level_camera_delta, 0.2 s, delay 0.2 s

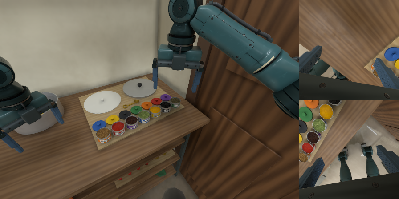R 79 233 359, 0 100 0, 99 0 -16, 110. L -334 338 258, -1 100 0, 50 1 86, 110. Base. Head 9 39. Camera 486, 0 62 78, 100 0 0

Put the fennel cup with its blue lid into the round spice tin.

R500500500500500500500 L500500500 B501564364
